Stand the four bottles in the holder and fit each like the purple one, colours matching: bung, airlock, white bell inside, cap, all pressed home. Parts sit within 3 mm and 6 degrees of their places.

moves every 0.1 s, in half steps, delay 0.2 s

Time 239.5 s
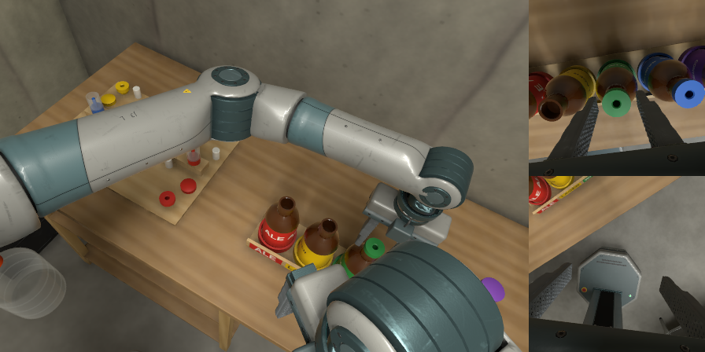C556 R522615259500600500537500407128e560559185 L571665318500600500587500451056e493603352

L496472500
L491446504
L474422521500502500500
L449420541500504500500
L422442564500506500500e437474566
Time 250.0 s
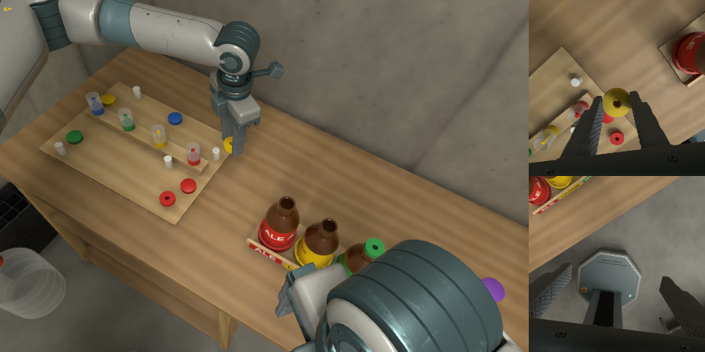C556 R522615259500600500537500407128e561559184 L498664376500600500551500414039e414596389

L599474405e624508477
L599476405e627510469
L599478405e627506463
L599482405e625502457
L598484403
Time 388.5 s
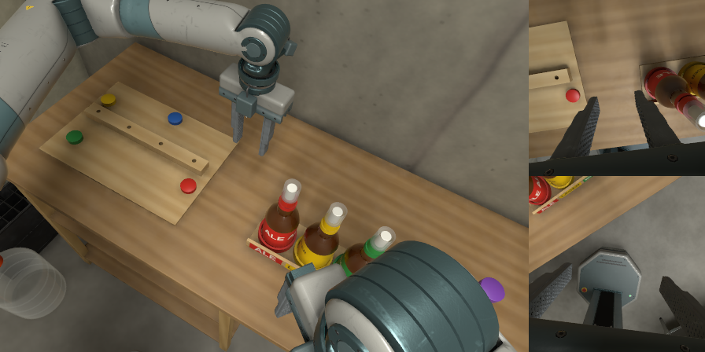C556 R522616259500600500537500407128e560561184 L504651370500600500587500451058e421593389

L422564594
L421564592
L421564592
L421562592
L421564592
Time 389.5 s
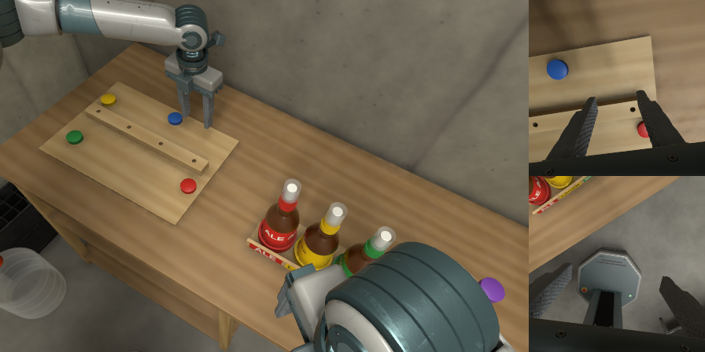C556 R522616259500600500537500407128e560561184 L470680411500600499587500451058e390595387

L432560579
L442552567
L460544547
L473534530
L488520513
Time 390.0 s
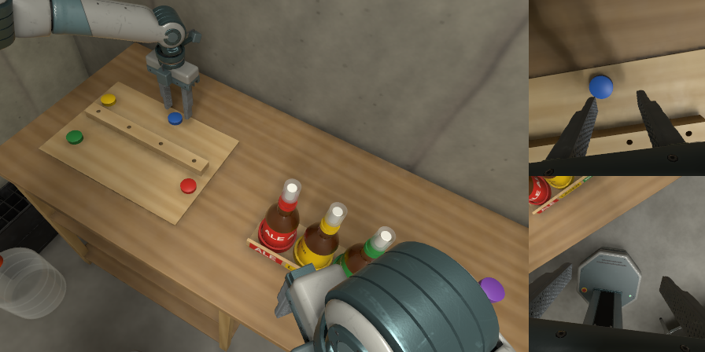C556 R522616259500600500537500407128e560561184 L455693429500600499587500451058e388596386

hold
hold
hold
hold
hold
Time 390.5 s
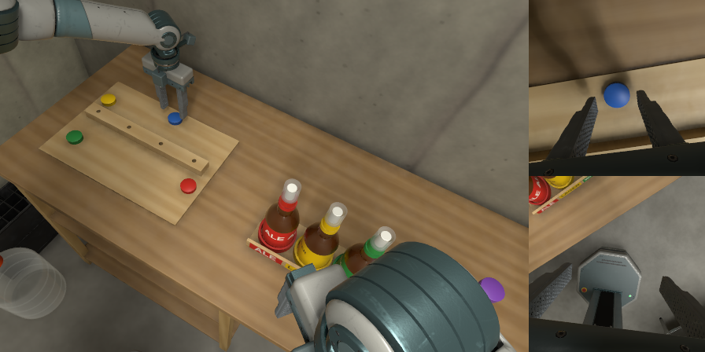C556 R522616259500600500537500407128e560561184 L452698433500600500587500451058e389597386

hold
hold
hold
L499512496
L499528496
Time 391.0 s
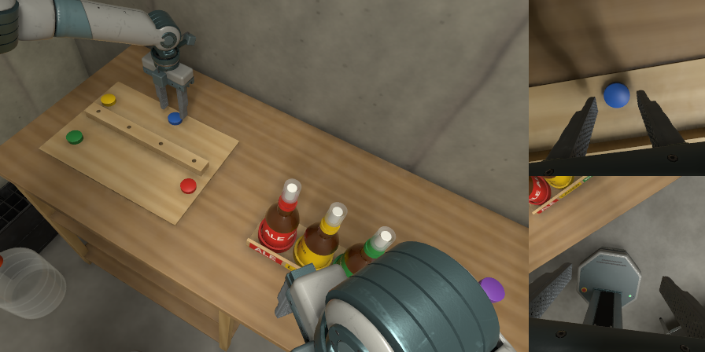C556 R522616259500600500537500407128e560561184 L452698433500600500587500451058e389597386

L499540496
L499540496
L499530498e518508502
L499516496
hold
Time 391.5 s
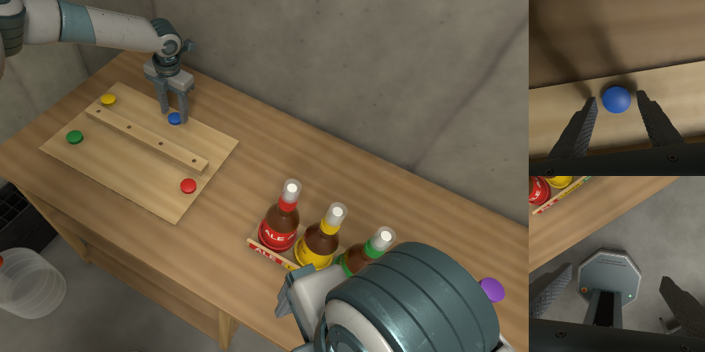C556 R522616259500600500537500407128e560561184 L452704433500600500587500451058e391599386

hold
hold
L499496498500500500460
L499498498500500500460
L499496498500500500460
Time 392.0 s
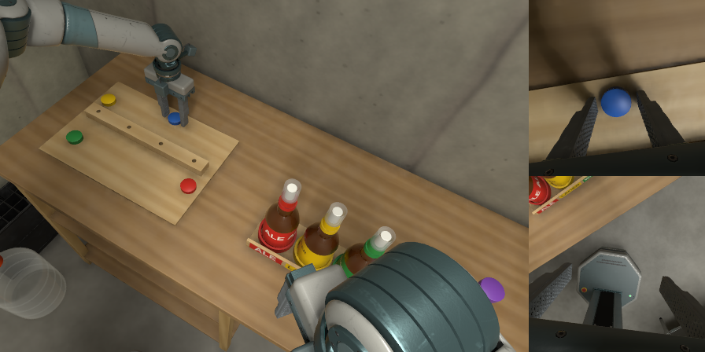C556 R522616259500600500537500407128e560561184 L452707433500600500587500451058e392599386

L499496498502500499490
L499494498502500499490
L499482498500500500490
L499466496
L499448496500500500500
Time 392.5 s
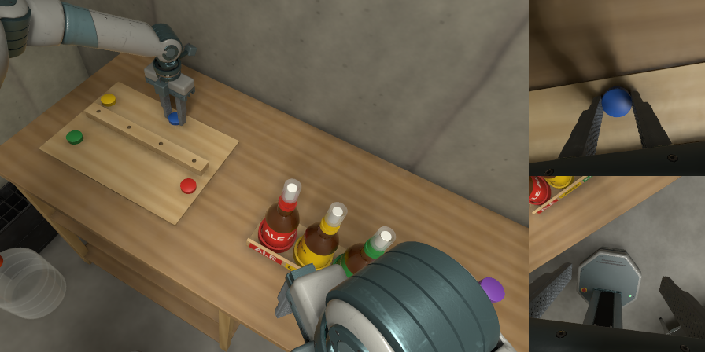C556 R522616259500600500537500407128e560561184 L452707433500600500587500451041e392599386

L497438497
L497440497
L499452498
L499470498
hold
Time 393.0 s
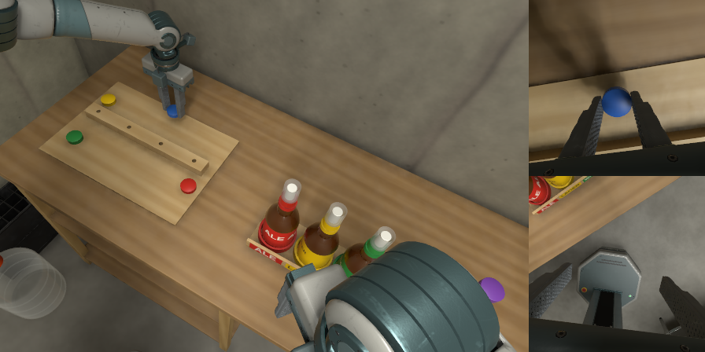C556 R522616259500600500537500407128e560561184 L452697433500600500587500451041e388596386

hold
hold
hold
L511482485
L529466470
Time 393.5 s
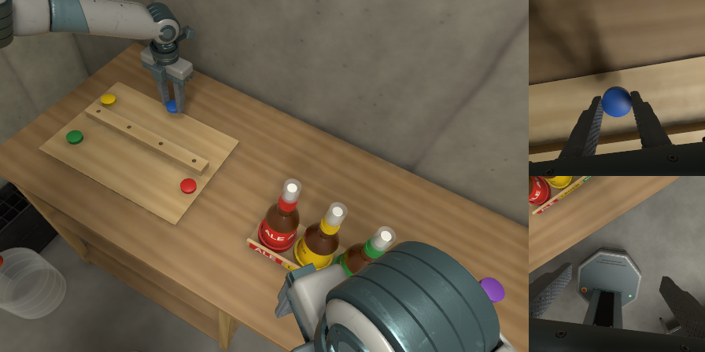C556 R522616259500600500537500407128e560561184 L452694433500600500587500451041e387595386

L553452448
L571448428
L584448417
L590448415
L592450414
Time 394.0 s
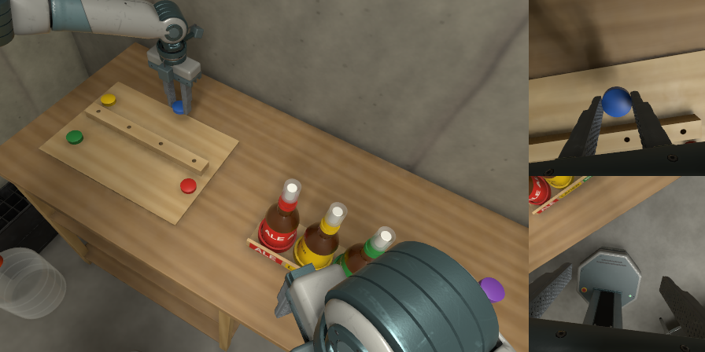C556 R522616259500600500537500407128e560561184 L459687426500600501587500451041e388595386

L591452412
L591452412e564506510
L591452412e570500510
L591450412e576500508
L591450412
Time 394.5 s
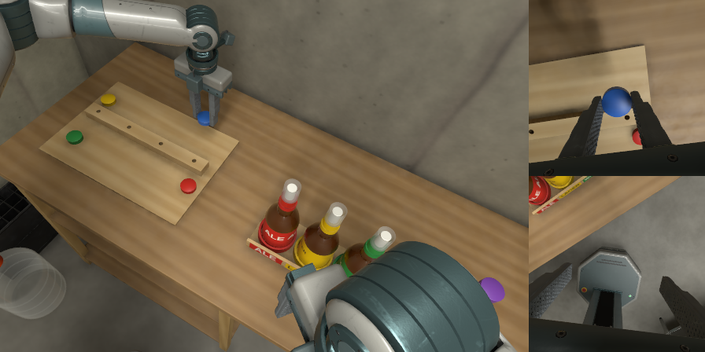C556 R522616259500600500537500407128e560561184 L479677408500600501587500451041e397596388

L591452412
L591452412
L591452412
L591452412
L591450412e601496490
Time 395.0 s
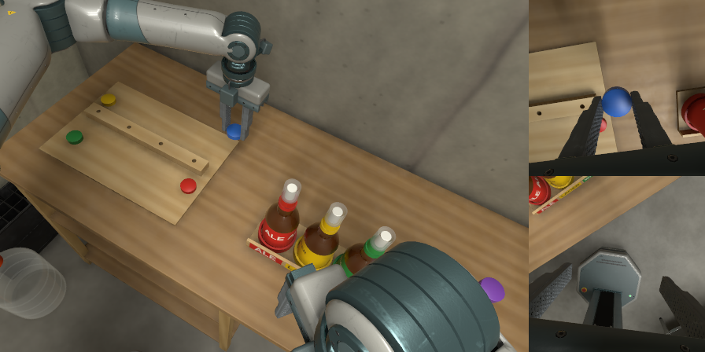C556 R522616259500600500537500407128e560561184 L499667390500600500587500451041e414596389

L589450413e608488485
L589452413
L591452412
L591452412
L591452412
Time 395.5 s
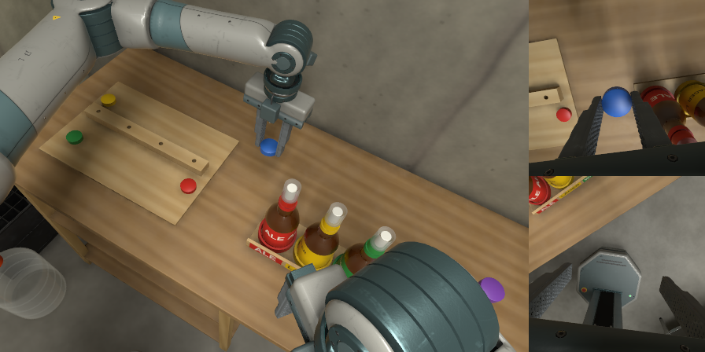C556 R522616259500600500537500407128e560561184 L519657372500600500587500451041e435595387

L591452412
L591452412
L591456412e608476446
L592462410
L594470409
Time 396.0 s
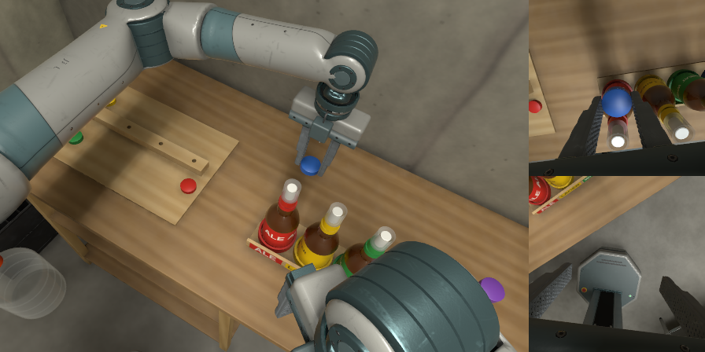C556 R522616259500600500537500407128e560561184 L539647354500600500587500451041e459592379

L593480407
L596486408
L596488408
L596490408
L595490406e592486399
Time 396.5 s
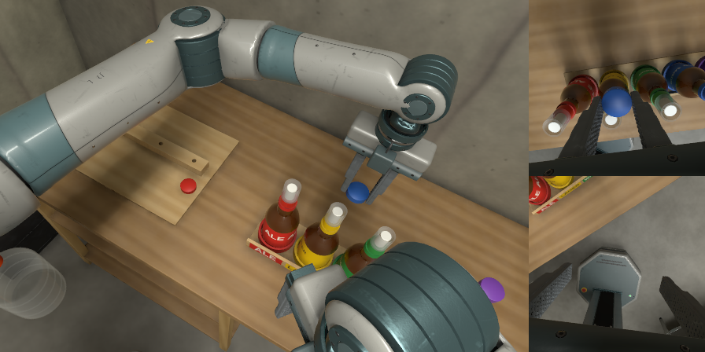C556 R522616259500600500537500407128e560560185 L560642335499600500587501451041e481588365

L595492406e592484388
L594492409e586484382
L585494419e578490383
L573498432e561492396
L552508450
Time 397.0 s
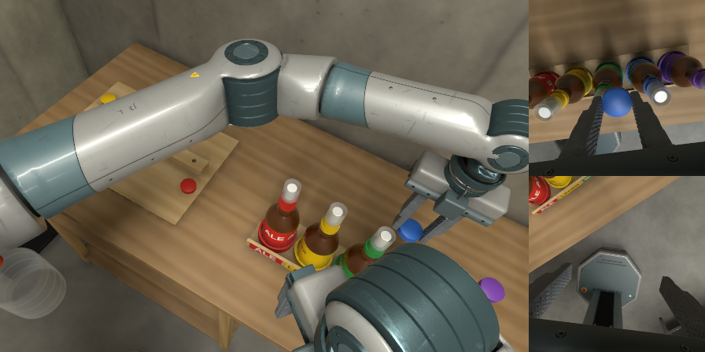C556 R522616259500600500537500407128e560561185 L581641316499600500587501451041e501585343

L532512466
L515512484
hold
hold
hold
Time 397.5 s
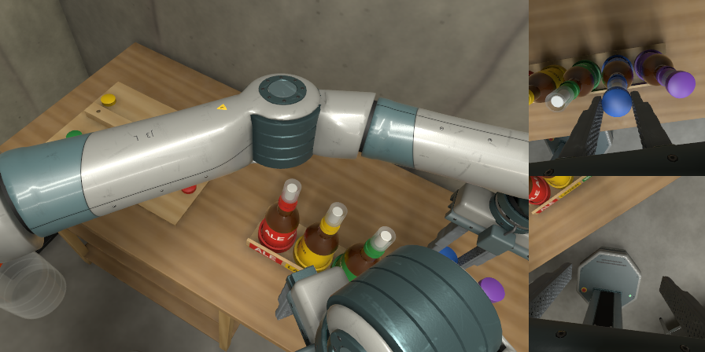C556 R522616259500600500537500407128e560560185 L592642305500600500587500451041e510585328

hold
hold
hold
L496498500
L494498500
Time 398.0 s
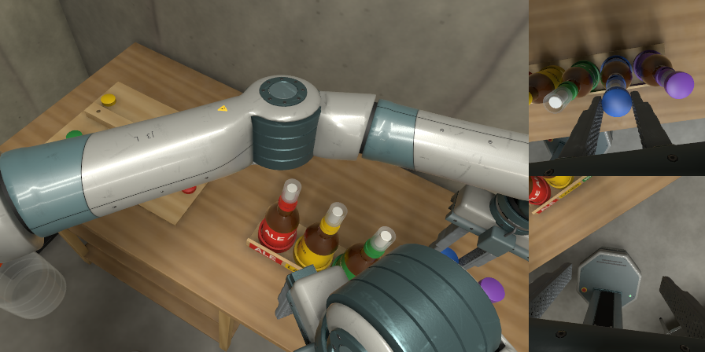C556 R522616259500600500537500407128e560560185 L593642305500600500587500451041e511585328

hold
hold
hold
hold
L498500501
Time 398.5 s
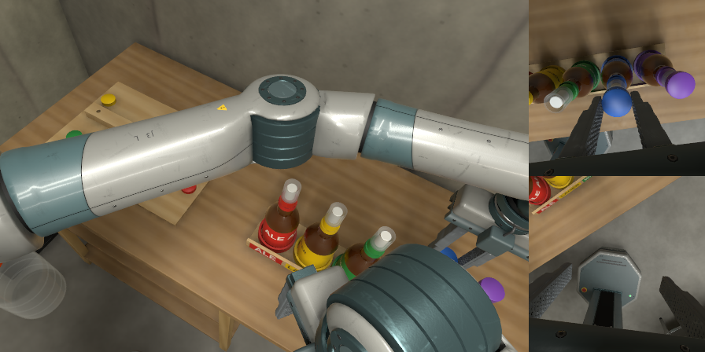C556 R522616259500600500537500407128e560560185 L592642305500600500587500451041e510585328

L498504501
L498506501
L497510499
L497510499
L496512500
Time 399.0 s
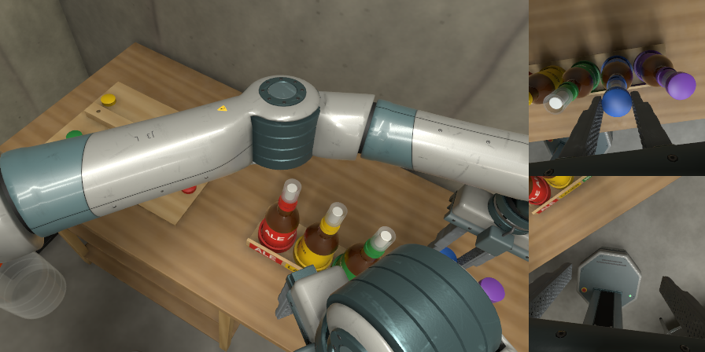C556 R522616259500600500537500407128e560560185 L592643305500600500587500451041e510585328

L496512500
L496512500
L497512499
L497512499
L497512499
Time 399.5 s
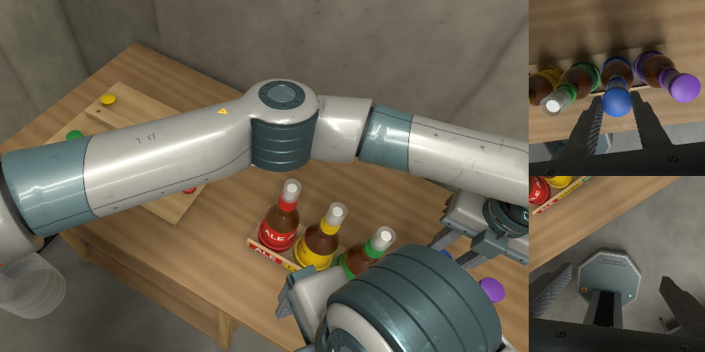C556 R522616259500600500537500407128e560560185 L592646305500600500587500451041e510587328

L497512499
L497512499
L497514499
L496516500
L496522500
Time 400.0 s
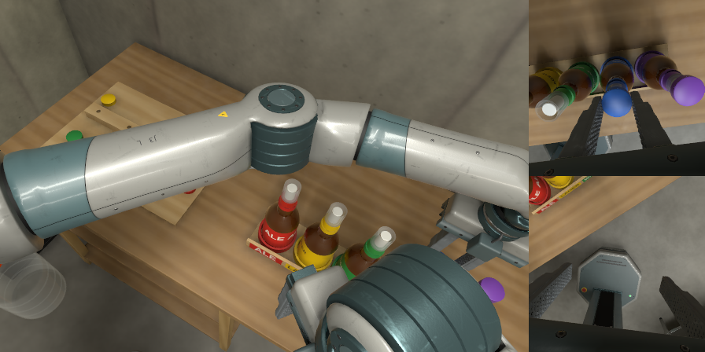C556 R522616259500600500537500407128e560560185 L592649305500600500587500451041e510589328

L497526499
L497530499
L497534499
L497540499
L497544499
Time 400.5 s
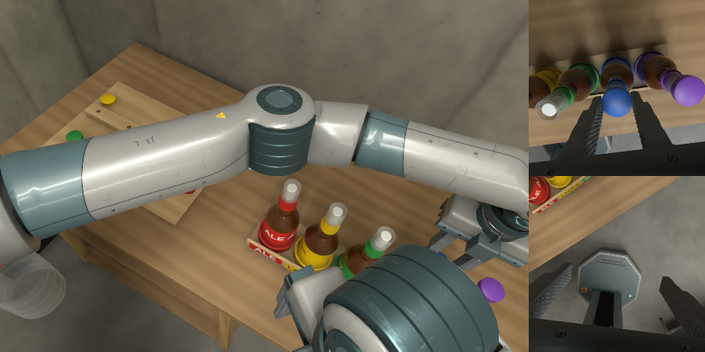C556 R522616259500600500537500407128e560560185 L592649305500600500587500451041e510589328

L500502500500500500500
hold
R503500501
hold
hold
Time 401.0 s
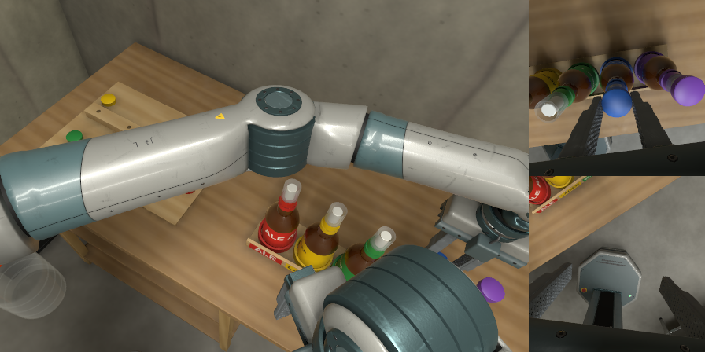C556 R522616259500600500537500407128e560560185 L593649305501600500587500451041e510589328

hold
L495498498500500500500
L495494498
hold
hold
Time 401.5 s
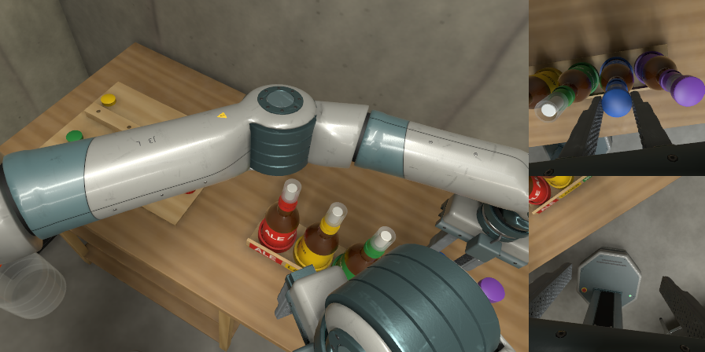C556 R522616259500600500537500407128e560560185 L592649305500600500587500451041e510589328

hold
hold
L496496500500500500517
hold
hold
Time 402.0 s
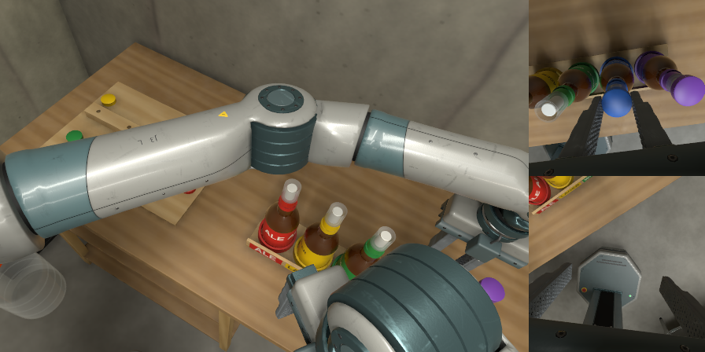C556 R522616259500600500537500407128e560560185 L592649305500600500587500451041e510589329

L497500499
hold
hold
hold
hold
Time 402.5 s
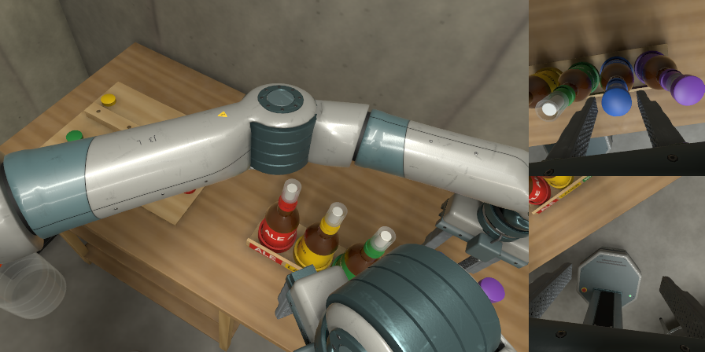C556 R522616259500600500537500407128e560560185 L592649305500600500587500451058e510589329

L494474500
L487450505
L460434517
L425440535
L397458550e434494608
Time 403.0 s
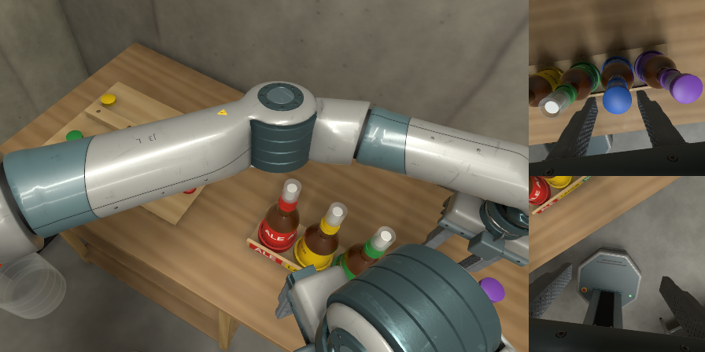C556 R522616259500600500537500407128e560560185 L592645305500600500587500451058e510588329

L381478560e420506616
L376494562e417514613
L374502563e409516605
L375500560e406500597
Re501500502 L375500560e400486591
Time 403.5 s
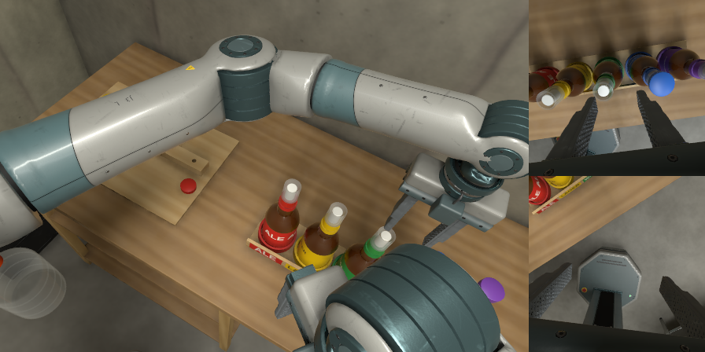C556 R522616259500600500537500407128e560560185 L572638315501600501587499451058e496586351

L373500559e399488583
L373500561e395500578
L373500561e391506569
L375502560e391504563
L375506560
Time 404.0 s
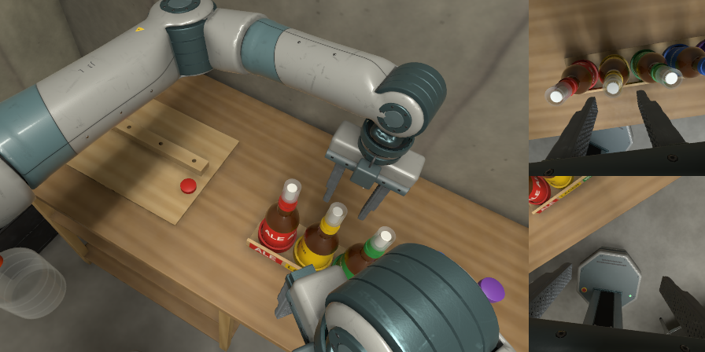C556 R522616259500600500537500407128e560560184 L546638329501600501587499451058e473585371

L377506559499500503500
L376512557
L376516557
L378522557
L381528558
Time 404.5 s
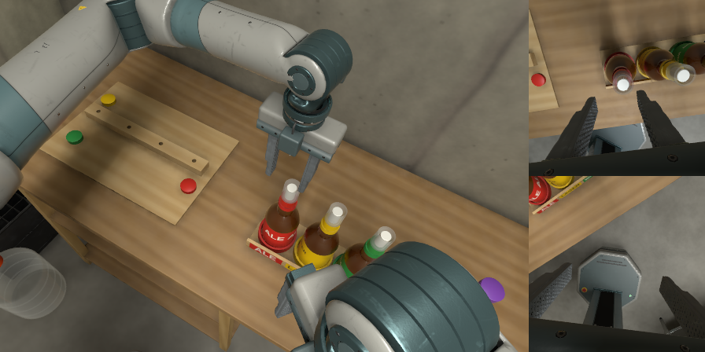C556 R522616259500600500537500407128e560560184 L520639342501600500587499451058e447587384

L383534557
L382538555
L384544555
L386546554
L386548554
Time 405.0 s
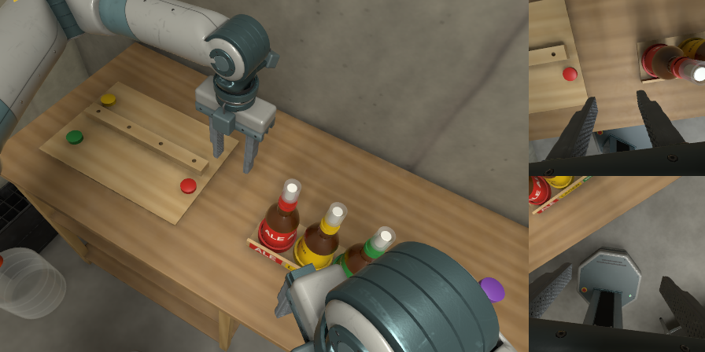C556 R522616259500600500537500407128e560560184 L494646355501600500587499451058e417589389

L386548554
L386548554
L388548555
L388548555
L388548553
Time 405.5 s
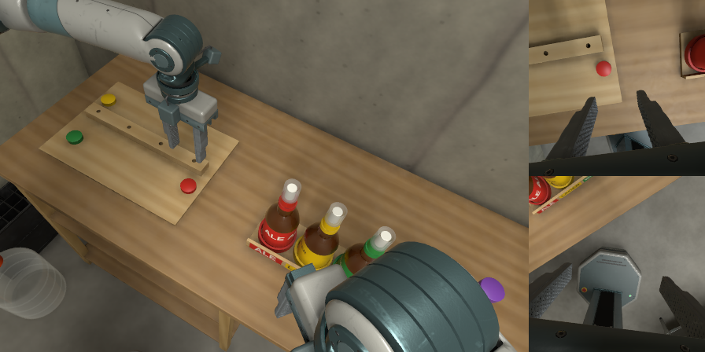C556 R522616259500600500537500407128e560560184 L470657367500600500587500451058e387589386

L386548554
L386548554
L386548556e413474452
L388548555
L388548555
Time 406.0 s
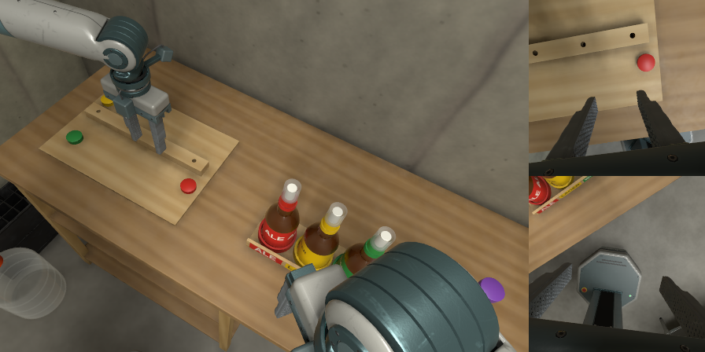C556 R522616259500600500537500407128e560560184 L446668379500600500587500451058e362582376

L388550553
L386550554
L386548554
L386548556e462490467
L386548556e471498475
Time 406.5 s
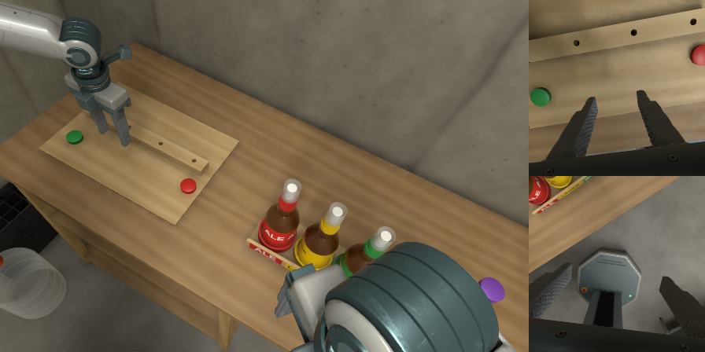C556 R522616259500600500537500407128e560560184 L422679391500600500587500451058e348577366

L388550555e478504481
L389550553e484504487
L401546548e491508493
L417542540
L440536527
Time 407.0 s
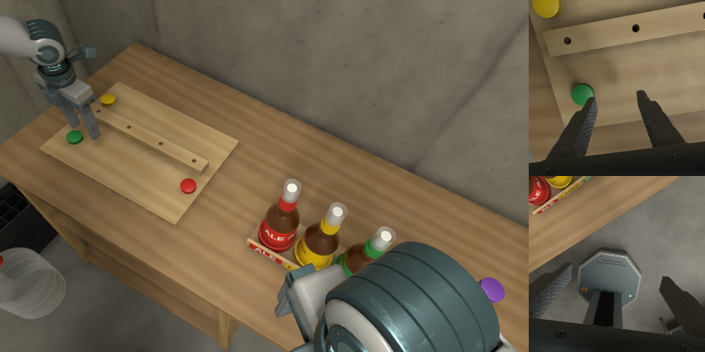C556 R522616259500600500537500407128e560560184 L398690404500600500587500451058e341576360

L461530517
L481518507
hold
L497500499
hold
